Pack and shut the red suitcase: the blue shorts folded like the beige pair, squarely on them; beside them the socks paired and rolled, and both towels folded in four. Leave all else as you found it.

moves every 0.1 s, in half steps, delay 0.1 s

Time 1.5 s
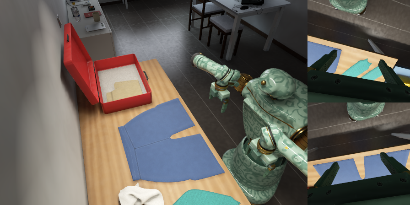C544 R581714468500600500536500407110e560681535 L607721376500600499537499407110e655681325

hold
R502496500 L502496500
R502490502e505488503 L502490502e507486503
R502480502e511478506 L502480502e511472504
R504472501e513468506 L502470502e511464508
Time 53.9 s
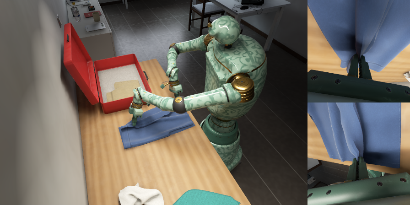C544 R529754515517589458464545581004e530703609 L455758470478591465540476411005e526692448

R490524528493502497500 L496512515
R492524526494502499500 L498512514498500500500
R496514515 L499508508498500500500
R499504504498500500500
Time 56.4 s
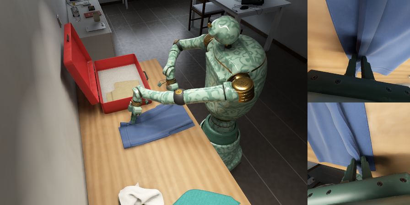C544 R524761528516590459464544582014e538702620 L453762478475591466540478411021e528693465

R499502506511500504509 L499500506505500503507
R499502506513500504500 L499500506505500503500
R497500507513500504500 L499500506505502505500
R496500513513498506500 L496498513509502505500
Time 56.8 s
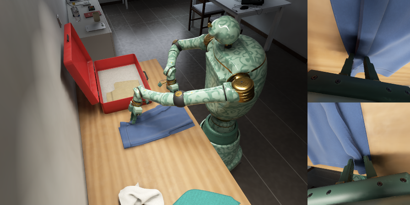C544 R524762530513593467463536586027e536701618 L452762480473591469541482411027e528694461

R494502523515498506500 L493498521511500504500
R492502528515500506500 L492498528511500504500
R492502528515500506500 L494500527511500504500
R492502526515500506500 L494500525511500504500
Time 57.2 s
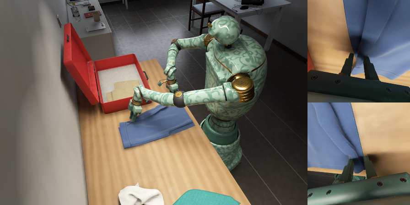C544 R522762535509597477461525589027e534699617 L451762484469592476541490409027e528694461

R492502526517500505500 L494500525511500504500
R492502528517500507500 L494500527513500504500
R492500528517500507500 L494500525513500504500
R492500528515500506500 L494500525511500504500
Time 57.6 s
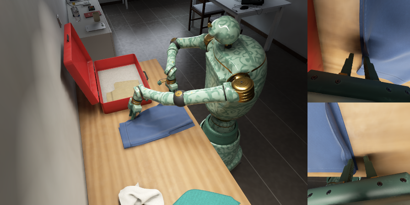C544 R520763540504599488460512591027e532696617 L449762490467593483541499409027e528694463

R494496523515500506500 L496494525511500504500
R496474513 L505472517e491486471
R500448500 L517448507502500502500
R503434493502500500500 L525436502
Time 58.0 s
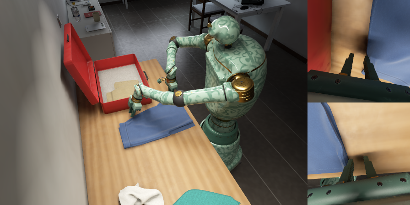C544 R519759544501600496460504592027e531693616 L449758494464593489541505409027e527693461

R505432491 L525434502
R503434491 L525434502
R498438490500500500505 L528436498500500498505
R483446480 L544444483501500494500e495472444
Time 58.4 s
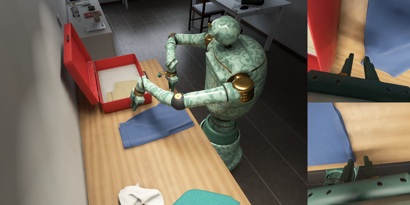C544 R519744542501600497460503592027e528686616 L454745495464592489541506409027e525688451

R467458469502500500504 L559456464502502488504e499474427
R460464462 L567464453503502483500
R458464462502502500505 L569462453503502483505
R458464464502502502500 L570462455503502483500
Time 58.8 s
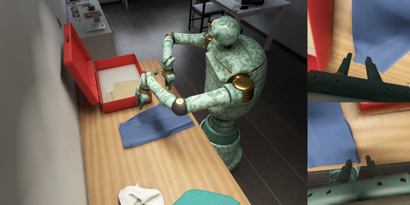C544 R512735536501600498460503592042e523681610 L467736488471595492540505409042e525683436

R456464464502502502505 L572462454503502483504
R456464462 L572464454503502483500
R456464462500500502504 L570462455501502484505
R458462464500502502500 L570462455501502484500
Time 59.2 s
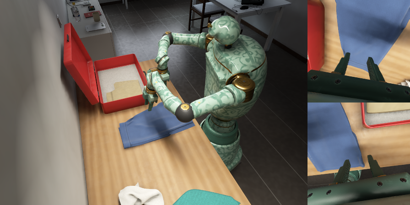C544 R503727527501600499462502592051e517676600 L482728479481598496539504408051e529678421

R458462464500502502505 L572462454503502483505
R458464464 L571462452503502483500
R458464462502502502505 L571462452501502484505
R458464464 L570462455501502484500
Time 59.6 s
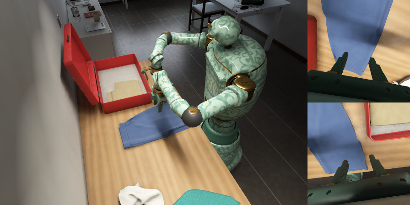C544 R494720520501600499463501593061e514671591 L497720469491600498538502408061e535671408

R460466466 L566464457501502484500
R476478479500500502500 L542478473502502488500
R493492493 L517492491
hold
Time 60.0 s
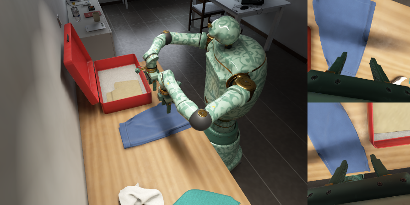C544 R488714513501600500463500593061e512665582 L508714462499600501537501407061e541665399

R500500502
hold
hold
R502506498500488500504 L500506500500514500504
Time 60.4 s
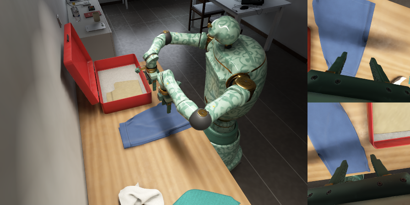C544 R487714514500600500463500593061e512665582 L508714463500600500537500407061e541665399

R502514498500474500503 L500514500500528502503
R501518496500468500500 L498516498500532502500
R503516495500468500500 L500516498500532500500
R504516497500470500500 L500516500500534500500e498528502
